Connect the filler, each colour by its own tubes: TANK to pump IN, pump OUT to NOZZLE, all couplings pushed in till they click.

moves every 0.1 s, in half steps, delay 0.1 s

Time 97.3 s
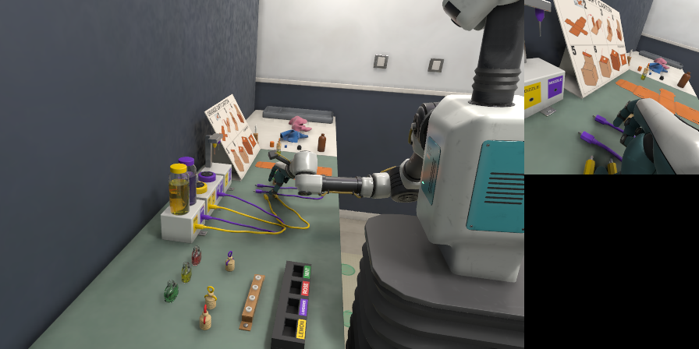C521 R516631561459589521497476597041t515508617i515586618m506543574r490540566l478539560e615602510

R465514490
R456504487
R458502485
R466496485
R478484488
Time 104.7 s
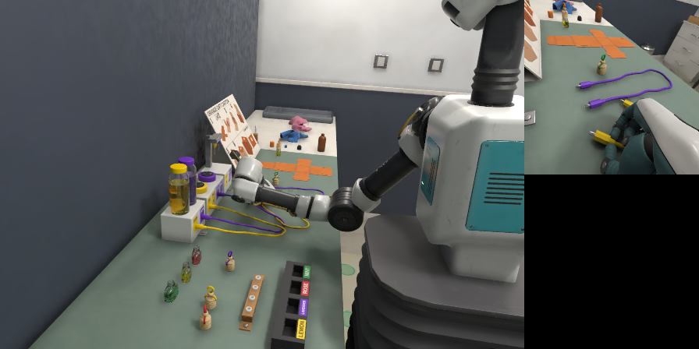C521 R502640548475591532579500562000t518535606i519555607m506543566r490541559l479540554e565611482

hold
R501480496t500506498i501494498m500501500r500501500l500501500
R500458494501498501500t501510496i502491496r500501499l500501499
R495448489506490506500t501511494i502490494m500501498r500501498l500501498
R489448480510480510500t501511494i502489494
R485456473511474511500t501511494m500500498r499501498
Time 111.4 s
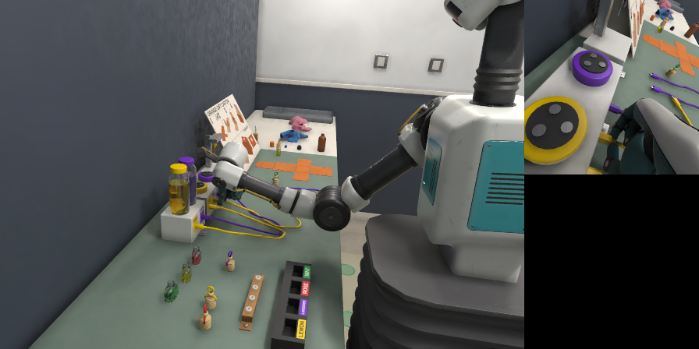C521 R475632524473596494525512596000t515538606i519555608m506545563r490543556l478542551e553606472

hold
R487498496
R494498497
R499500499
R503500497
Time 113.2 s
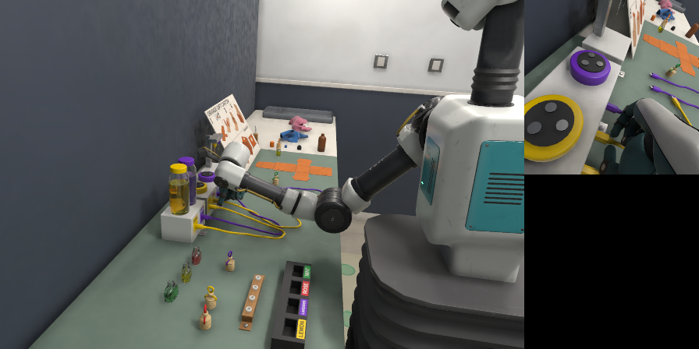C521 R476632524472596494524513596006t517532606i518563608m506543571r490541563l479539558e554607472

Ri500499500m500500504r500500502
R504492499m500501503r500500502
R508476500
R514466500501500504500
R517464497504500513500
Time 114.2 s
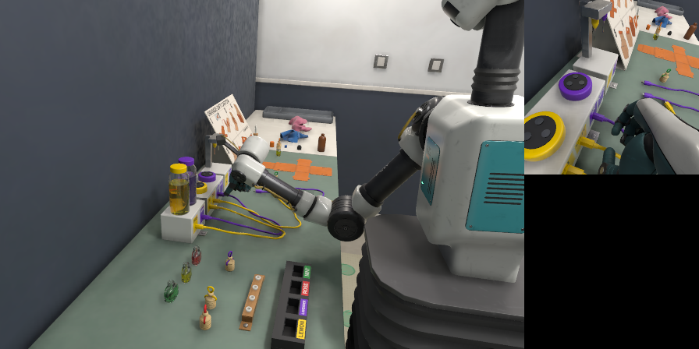C521 R481621524453588500520510597010t517529606i518565608m506544574r490541566l478539560e565614472

R520478492511500534500
R520480492509500530500
R517484495508498526500
R510490496505498517500
hold
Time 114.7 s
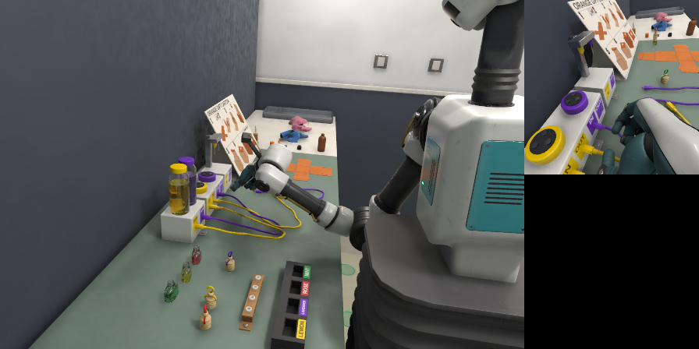C521 R485615523431572507518507598013t517528606i518567608m506544574r490541566l478539560e579620471

R501500496
R500502497
hold
R510498502501504501500
R525492506504512504500
R539484509507520507500
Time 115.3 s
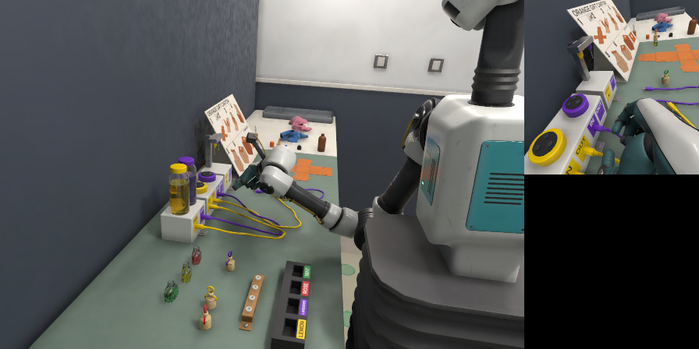C521 R486614523428569509518506598013t517528606i518567608m506544574r490541566l478539560e582621471

R552478514510526510500
R561480516510528510500
R563480517510530507500
R566484517508532506500
R568490518504532504500
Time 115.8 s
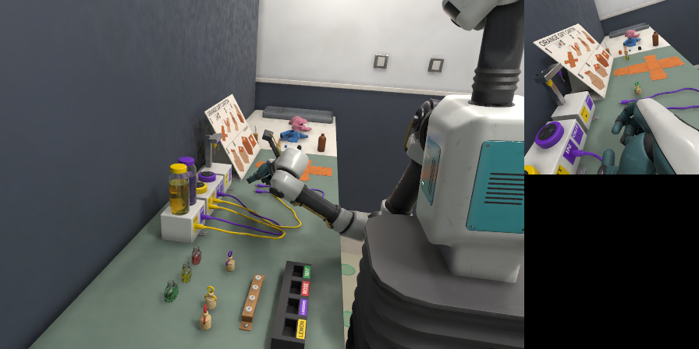C521 R500608528428562531540501592013t517528606i518567608m506544574r490541566l478539560e589622470

R566494519501532501500
R565498518501532499500
R556502515500528497500
R542502512499522499500
R527500507500514500500
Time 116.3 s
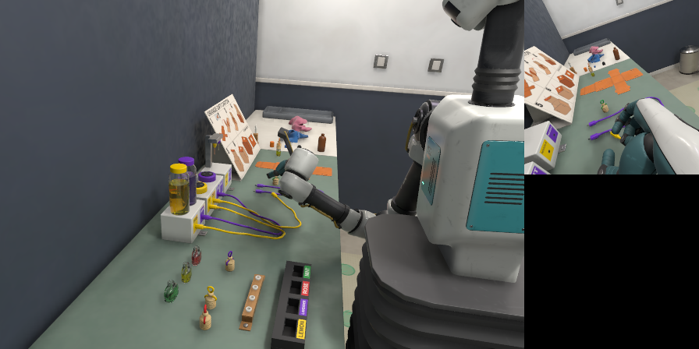C521 R518607534439560551564500577013t517528606i518567608m506544574r490541566l478539560e595622473

hold
hold
hold
R500502497
B500501500
B500509500
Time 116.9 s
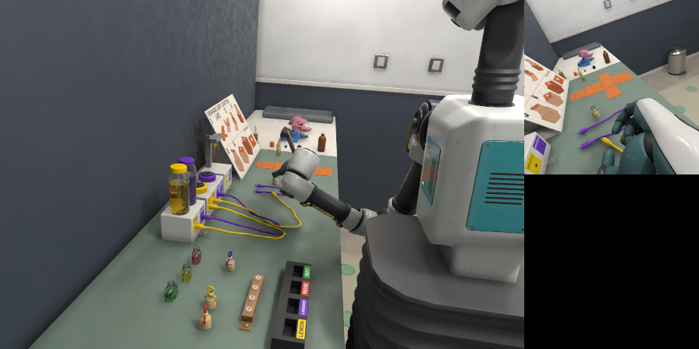C521 R521606535442560555569500573013t517528606i518567608m506544574r490541566l478539560e596622475

B499520500
B499526500
B499521500
hold
hold
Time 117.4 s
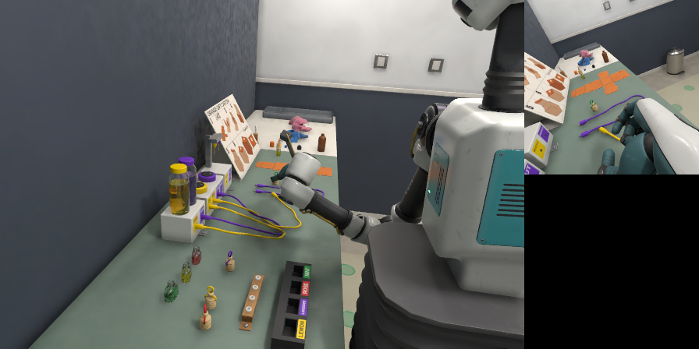C521 R520606523442560555569500573013t517527606i518567608m506544574r490541566l478539560e595622465

hold
hold
hold
hold
hold
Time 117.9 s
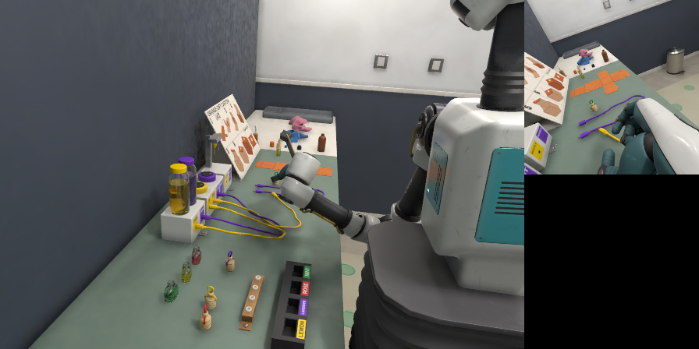C521 R520607526442560555569500573013t517527606i518567608m506544574r490541566l478539560e595622466

hold
hold
R505512514499508499500
R509524530496516496500
R512536544492520494500
R516542551490524493500
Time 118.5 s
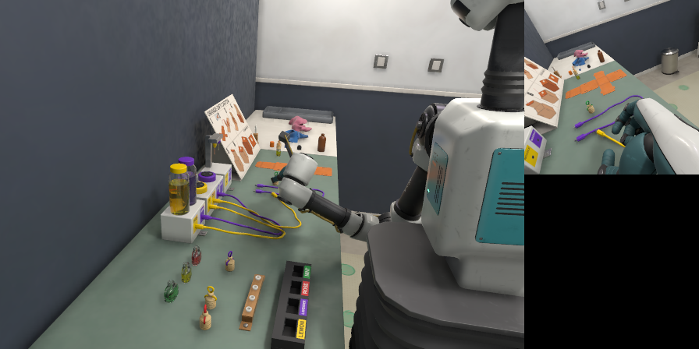C521 R521609529446562557573500569013t517527606i518567608m506544574r490541566l478539560e595621469

R518542555490528493500
R518540553492526494500
R514532540493520496500
R511524528494514494500
R505512514497508497500
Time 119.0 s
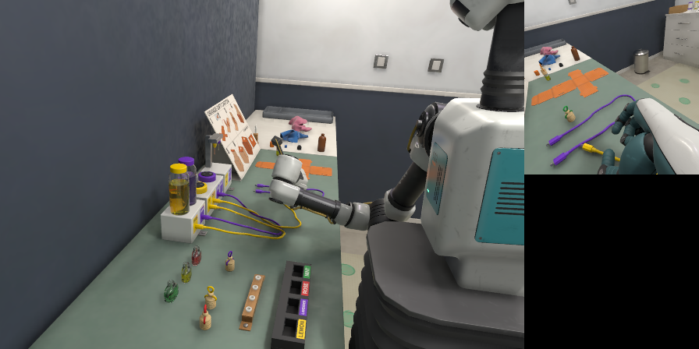C521 R526620543463569562586501551013t517527606i518567608m506544574r490541566l478539560e593617480

hold
hold
R497506506493500496500
R490514515486502491500
R487520524480502488500
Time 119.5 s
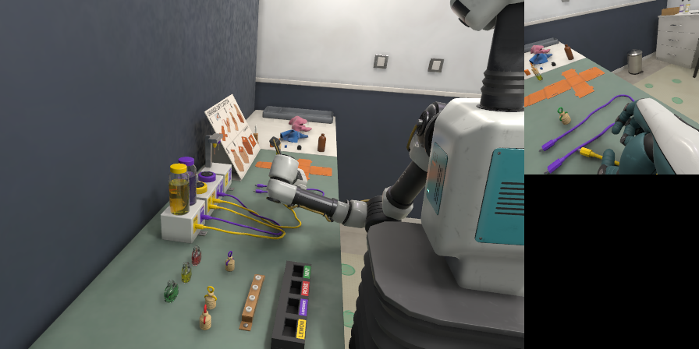C521 R527622546467572561588500548013t517527606i518567608m506544574r490541566l478539560e591616482

R485524528476502487500
R484526529473502487500
R484526529473502487500
R487528524478502488500
R490528518483502491500
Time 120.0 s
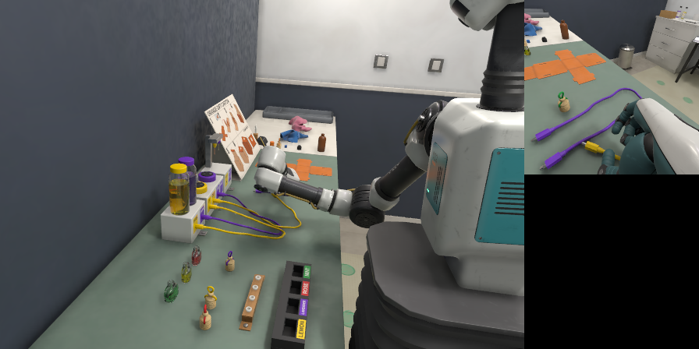C521 R523629553477587543589500546013t517527606i518567608m506544574r490541566l478539560e580610488

R494532511
R497534506499500499500
R500534503
R500528500
R501520499
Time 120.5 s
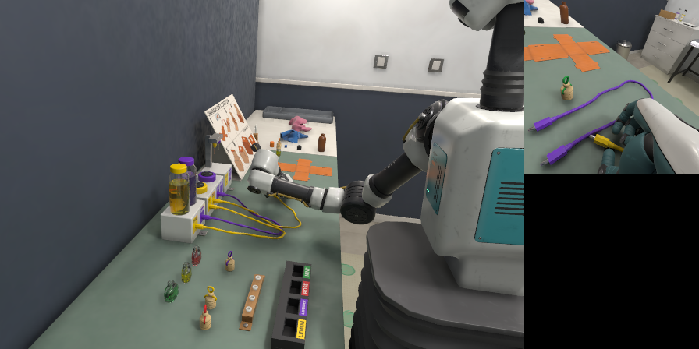C521 R521637556482591537589500545013t517527606i518567608m506544574r490541566l478539560e576608488

hold
hold
Rt500505500i500495500
hold
Ri500495500
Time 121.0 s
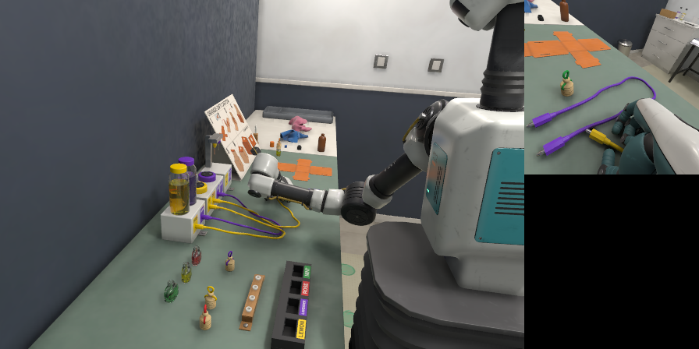C521 R521640556482591537589500545011t518528606i518565608m506544574r490541566l478539560e576609487

Ri501495500
Rt500501500i501495500
Rt500502500i501495500
Rt500503500i500495500
Rt500503500i500495500
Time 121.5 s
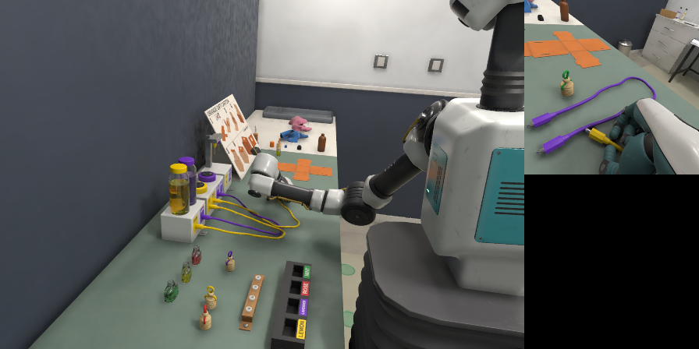C521 R521640556482591537589500545002t518533606i519557608m506544574r490541566l478539560e576609487

Rt500503500i501495499
Rt500503500i501495499
Rt500504500i500500499
Rt500500499i500498499
Rt500503498i501495497m500500499r500500499l501500499
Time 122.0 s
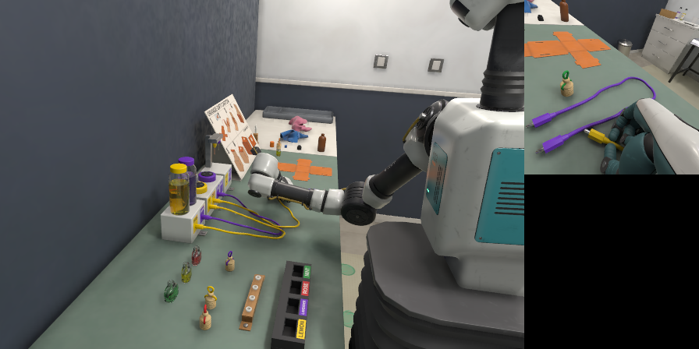C521 R521640556482591537589500545000t518536607i519554609m506544574r490541566l478539560e576609487

Rt501506497i502492496m500500497r500500497l501500497
Ri501493496
Rt500504498i500496497m500500497r500500497l501500497
Rt500503499i500496498m500500497r500500497l500500498
Rm500500497l500500498
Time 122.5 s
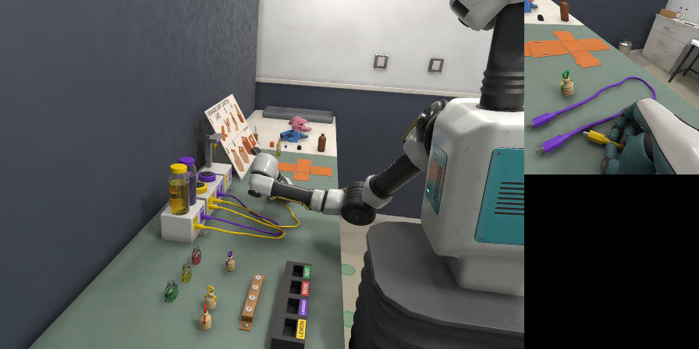C521 R521640557482591537589500545000t518536606i519553608m507544571r490540563l479539557e576609487

Rm500500497r500500497l500500498
R500496497t500504498i501495497m500500497r500501498l500501498
R500478497t500508496i501492495
R499458499501496501500t501511494i502489493m500500498r500501498l500501499
R487456501506486506500m500501498l500501498
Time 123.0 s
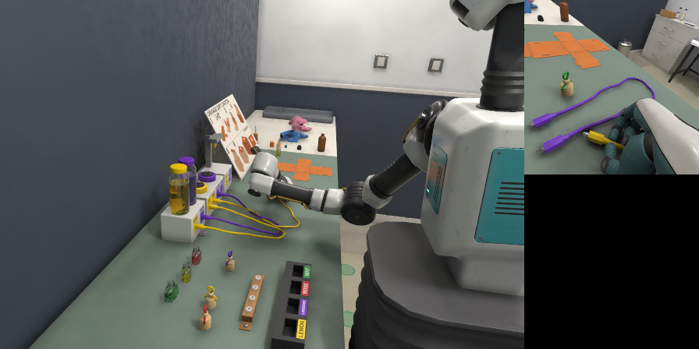C521 R521638556482591537589500545000t518536606i519553608m507544566r490541559l479540554e576608487

R476464504510474507500m500501498r500501498
R469474508513468510500m500501498l500501498
R469482508513468510500r499501498
R469484508513466510500m500500499
R467484507515466510500r500501499
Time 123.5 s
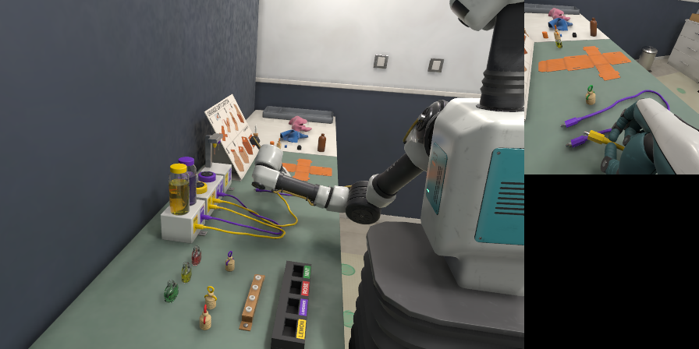C521 R514629558467586538577501564000t518536606i519552608m507545564r490542557l478542551e580609489

R469484505515466510500t501512493i502488492
R470484507514466509500
R469484508515466507500t501511494i502489493
R469486508515468507500
R470486507515466507500
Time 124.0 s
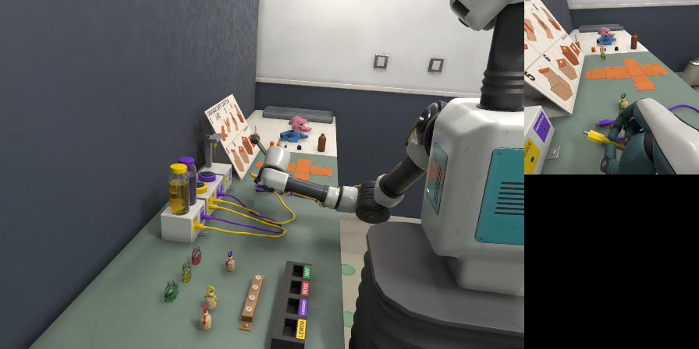C521 R504624560449578536553496585000t518536606i520552608m507545563r490543556l478542551e587609491

R470484507515466507500
R470484507514468506500t501514492i502487491
R470486507514468506500t501513493i502488492m500500499
R477490505511474506500t501511494i502489493
R484492504508482503500t501512493i502488492
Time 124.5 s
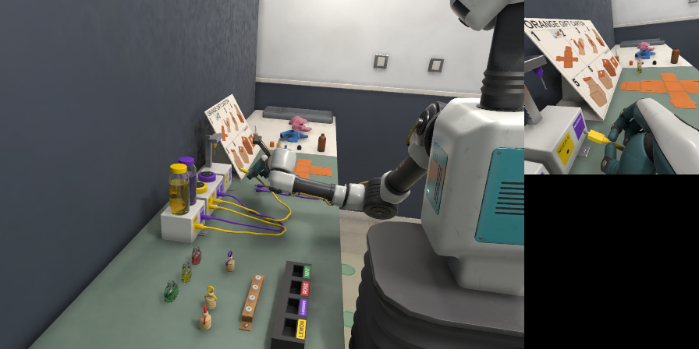C521 R495620562435571528525486596000t518536606i519552608m507545563r490543556l478542551e593607495

R490494501506490503500t501511494i502489493
hold
hold
R501508499502502493500
R500514500503504483500
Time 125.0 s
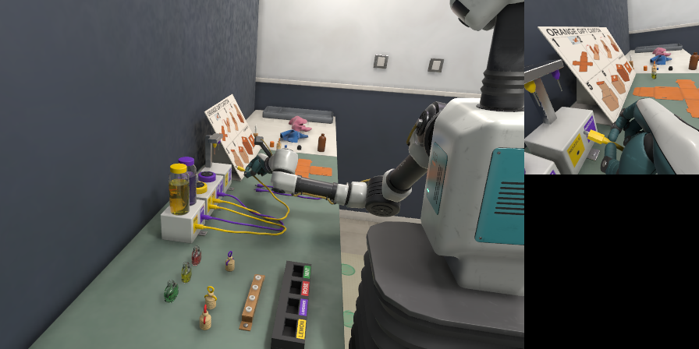C521 R493619563431568525517482597000t518536606i520552608m507545562r490543556l478542551e595607497

R499520499505508476500
R499524499505510473500
R499526499506508472500
R499526499508508470500
R499526499508508470500
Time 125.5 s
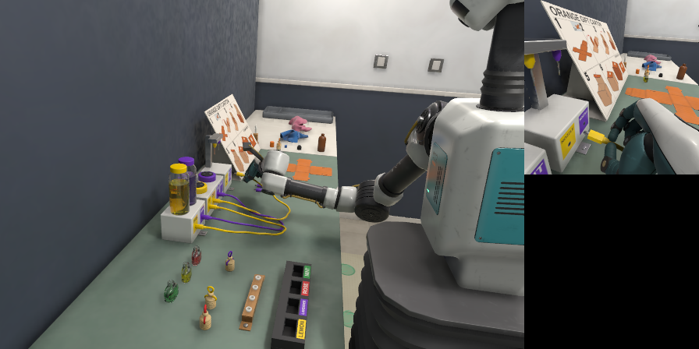C521 R493624564449580532519474595000t518536606i520552608m507545562r490543556l478542551e585609491

R496524499506508475500
R492520500505508482500
R487514501503504486500
R483510503502502493500
R480506503
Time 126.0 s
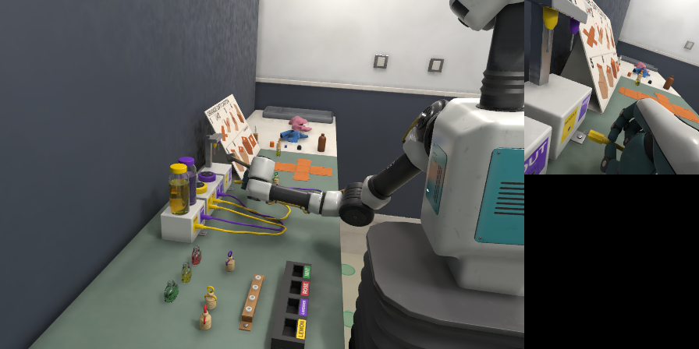C521 R492631564469587538518466592000t518536606i520552608m507545562r490543556l478542551e573608486

R486502500
hold
hold
hold
hold
R496500499
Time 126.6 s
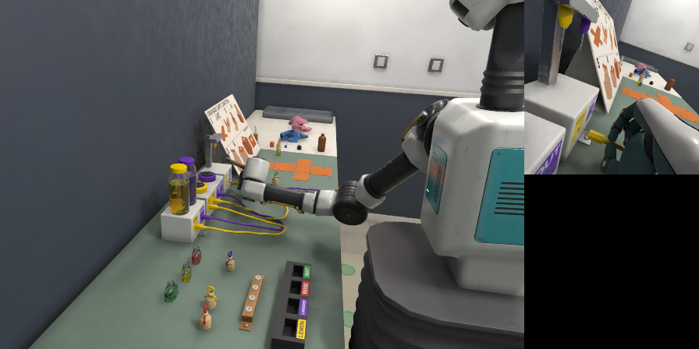C521 R489631565470587539519466592000t518536606i520552608m507545562r490543556l478542551e569607485

R493500498
R492500500
R492500500
R493500498
R494500497
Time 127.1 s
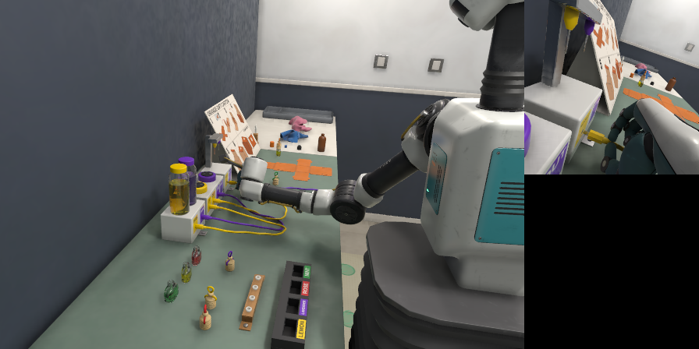C521 R487631565470587539519466592000t518536606i520552608m507545562r490543556l478542551e567606484

R492500497
R490500498t501514493i502487491
Rt502516491i503485489
Rt502518489i503483487
Rt502520488i504481486
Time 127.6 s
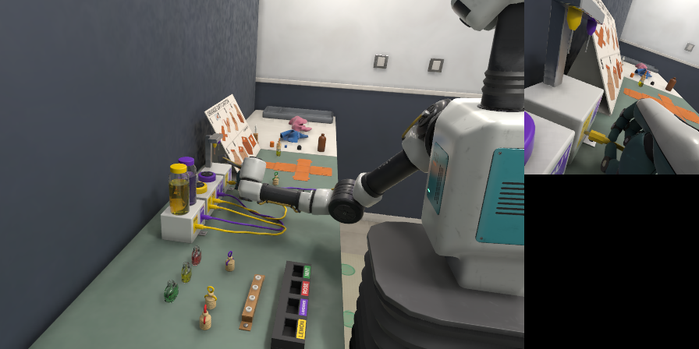C521 R486632565470587539519466592000t518537606i519552608m507545562r490543556l478542551e566606484

Rt503522486i505480484
R494498497t503523485i505479483
R500498497
R507500499
R513502499
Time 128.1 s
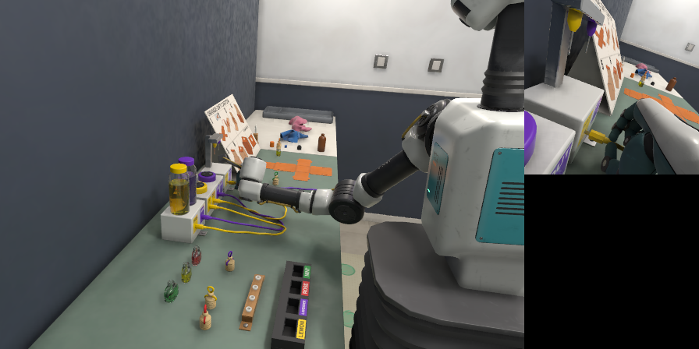C521 R486631565469587539519466592000t518537606i519552608m507545562r490543556l478542551e567606484

R517500497t503521486i505480484
R513500496t502517490i504483488r499501499l500500499
Rt502513493i503487492m500501499r499501498l500501499
Rt501511494i502489493r500501499
hold
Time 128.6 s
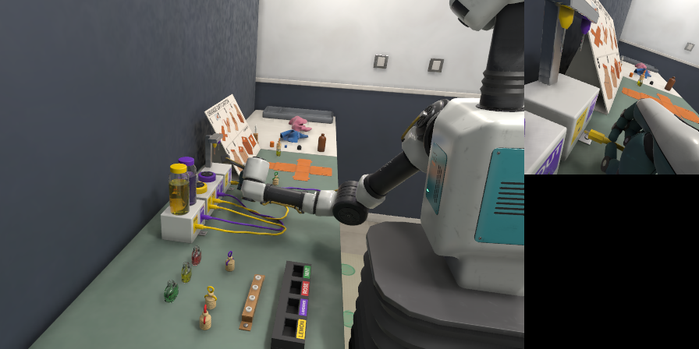C521 R489631564469587539519466592000t518537606i519552608m507545562r490544555l478542550e569607485

R501500499500498500500m500499501r500500501l501499501
R499498499501492504500
R496498501501486507500
R493498501500488506500
R492498500
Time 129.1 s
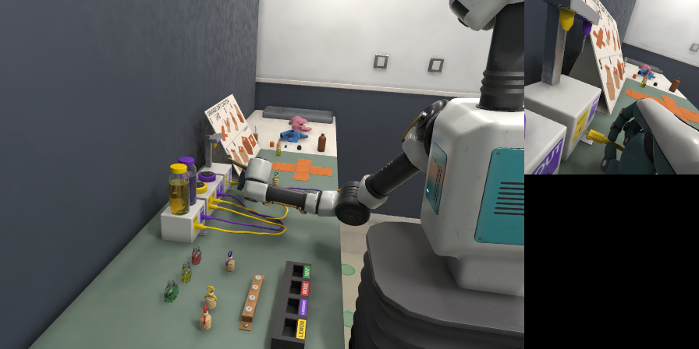C521 R488631565465586537515466593000t518537606i520552608m507545562r490544556l478542551e572608485

R490500498
R492502497
R493500498501500501500
R493498498t501513493i502488492
Rt501515492i502486490
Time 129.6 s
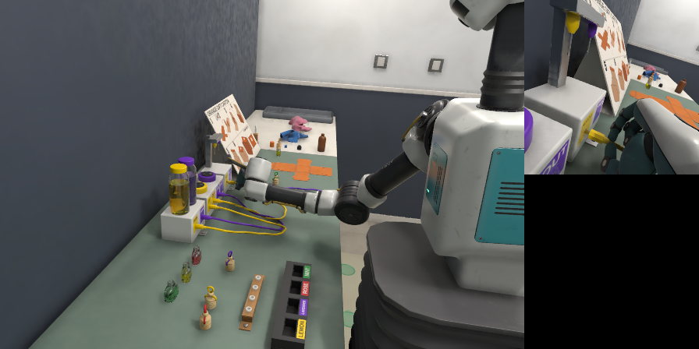C521 R486631565464586536513466593000t518537606i520552608m507545562r490544556l478542551e571607485

Rt502517490i503484488
Rt502519488i504482486
Rt503521486i505480484
hold
Rt502519488i504482486
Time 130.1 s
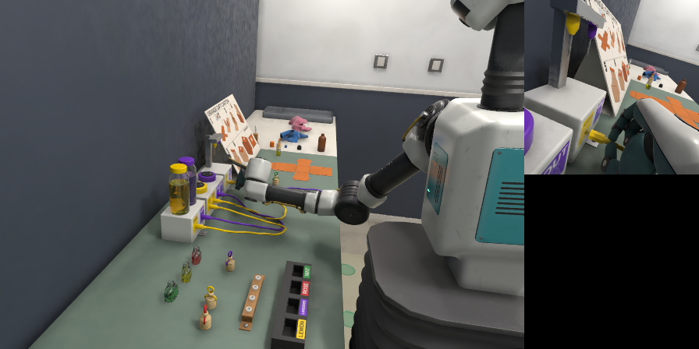C521 R486631565463586537513466593000t518537606i519552608m507545562r490544556l478542551e570607485

R494500497t502517490i504483488
R490498498t502516491i503484489
R486498497t502515491i503485490
R483498497t502515492i503486490
R480500497t502514492i503486491
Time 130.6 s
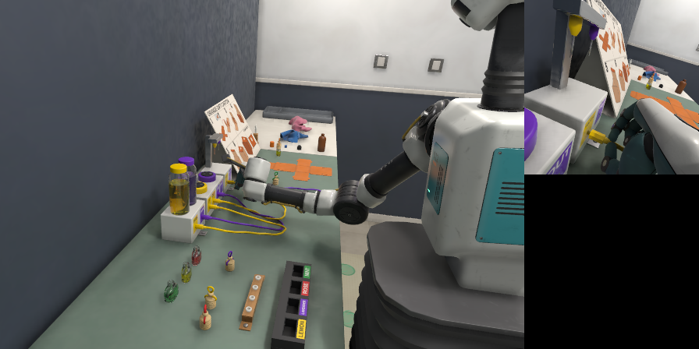C521 R485631565464586537513466593000t518537606i519552608m507545562r490544556l478542551e570607485

R479498498
R476498498t502514493
R475496497t502513493i503487492
R473496498
hold
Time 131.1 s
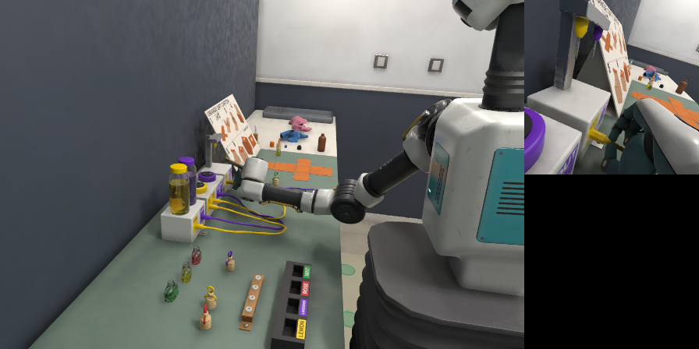C521 R483631565464586537513466593000t518537606i519552608m507545562r490544556l478542551e567606484

hold
R487498496
R494498497
R500500497
R503500497
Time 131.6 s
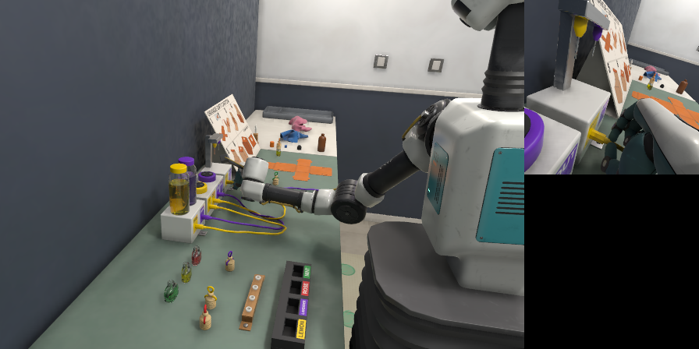C521 R484631565463586537513466593000t518537606i519552608m507545562r490544556l478542551e568606485

R504500499
R504500499
hold
Rt501509495i502490494
Rt500506497i501493496
hold
Ri501494496
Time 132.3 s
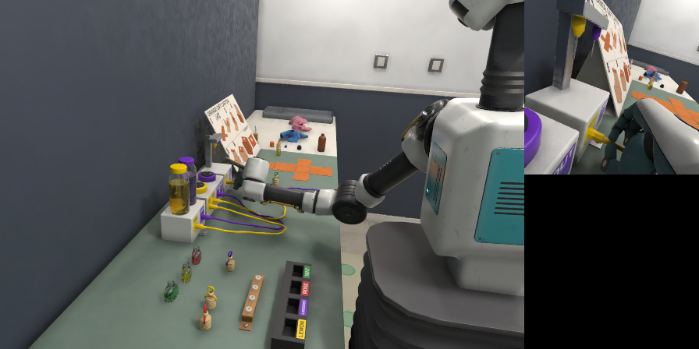C521 R484631565463586537513466593000t518536606i519552608m507545562r490544556l478542551e569607485

Rt501503498i501498497m500500502r500499502l500499501
Rt500498500i500505499m500499507r500498506l500499503
Rt500495501i499510500m500498508l501497506
R504500499t499495501i498510500m499499509l501498507
Rt499496500i499506500r500500502
Rm500500502r500500502
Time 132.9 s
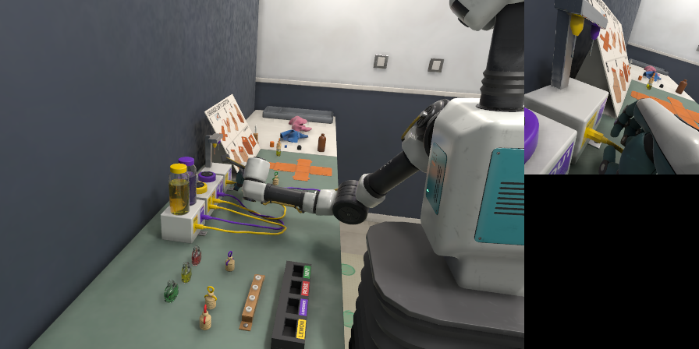C521 R485631565463586537513466593006t518532607i518563608m506543572r490542562l479539558e569607485

Rm500501501r500500502l500500501
R500496497r500500502
R504484490
R509470486r500499501
R516466488497500508500r500499501
R518466493494498517500t500499500i500501500
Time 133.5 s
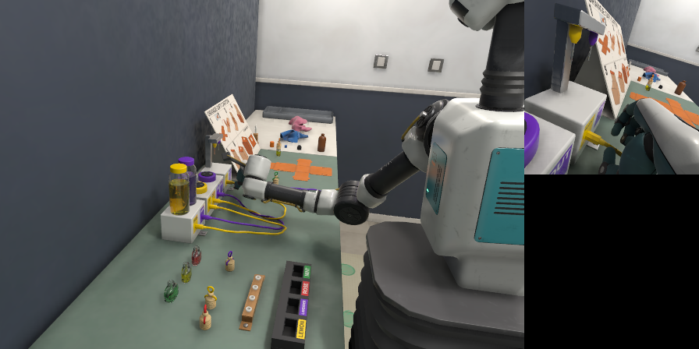C521 R485628564463585537513466593008t517530606i518564608m506544574r490541565l478539559e571607485

R523466498494496525500r500499501
R523466500492494530500t500498500i499502500
R523470500491494531500t500498500
R521470499491494531500t500498500i500502500
R518474499493496527500
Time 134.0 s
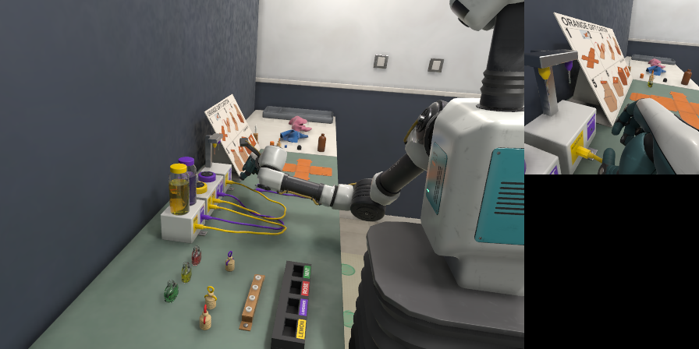C521 R490619563443577529516475596011t517528606i517566608m506544574r490540566l478539559e585608493

R516480499494496520500i500501500
R510490499497498511500
hold
hold
R510492487499500501500
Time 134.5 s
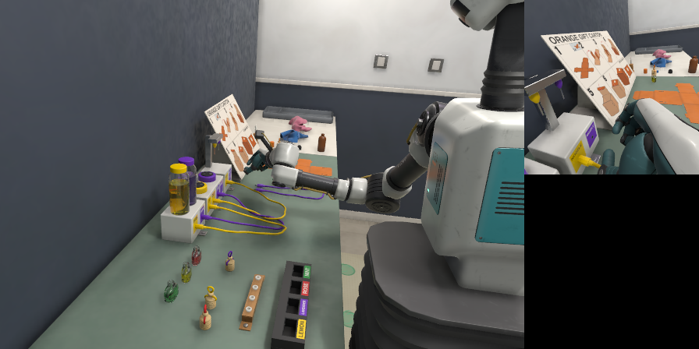C521 R493614563431568525517482597013t517527606i517567608m506544574r490540566l478539559e595605499

R522482476497502503500
R532474469496502501500
R533472468496502501500
R527478471496500501500
R520484475
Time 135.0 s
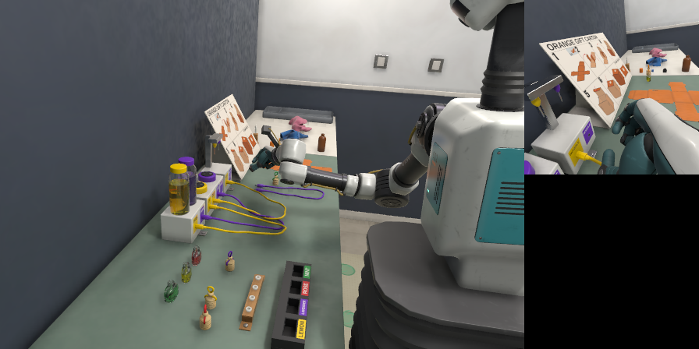C521 R498609557430568524519485597013t517527606i517567608m506544574r490540566l478539559e603602502

R512492486499500501500
R503498494
hold
hold
B500499500
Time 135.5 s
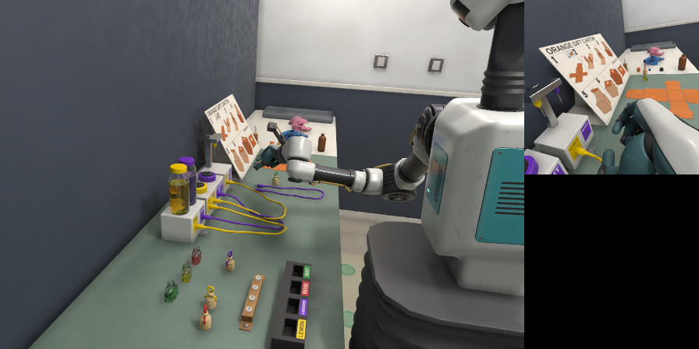C521 R501607554430568523519487597013t517527606i517567608m506544574r490540566l478539559e607599505

B500493500
B500483500
B500473500
B500465500
B500461500
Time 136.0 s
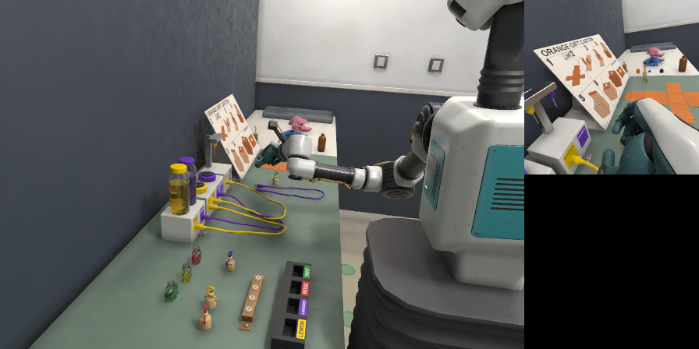C521 R502606561430568523519487597013t517527606i517567608m506544574r490540566l478539559e608599512

B500462501
B500467501
B500476500
B500487500
hold
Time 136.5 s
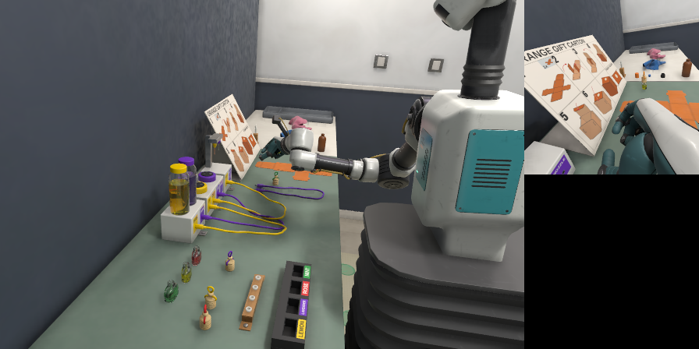C521 R506607580430568522518487597013t517527606i517567608m506544574r490540566l478539559e611599530

hold
hold
hold
hold
hold
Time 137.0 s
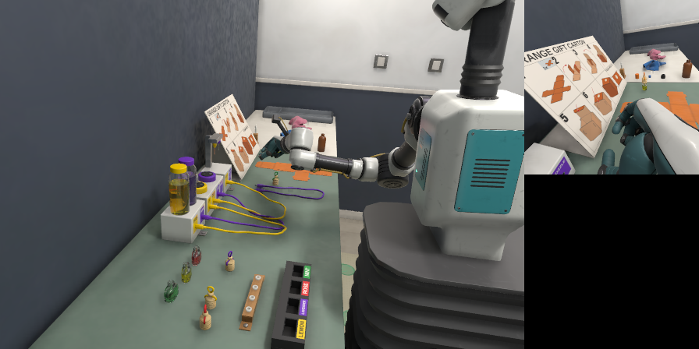C521 R505607580430568522518487597013t517527606i517567608m506544574r490540566l478539559e611599531

hold
hold
hold
hold
R512512486497500500500
R525526471494500500500
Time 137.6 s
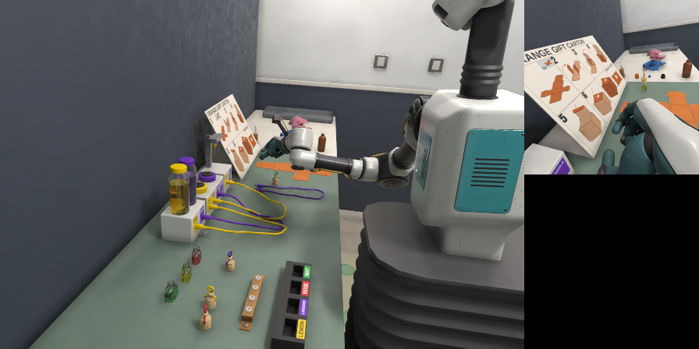C521 R506607580430568522518487597013t517527606i517567608m506544574r490540566l478539559e612599531

R537536458492500500500
R543540453489498500500
R545542451487498498500
R543542453489498497500
R535536461490500498500
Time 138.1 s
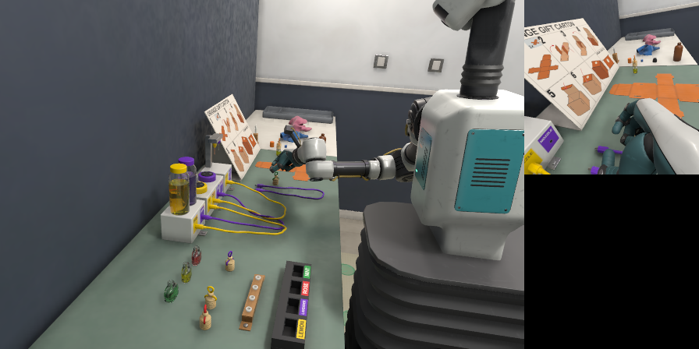C521 R517617569430570515518496598013t517527606i517567608m506544574r490540566l478539559e624594533

R522524471493500498500
R509514483
hold
hold
hold
hold
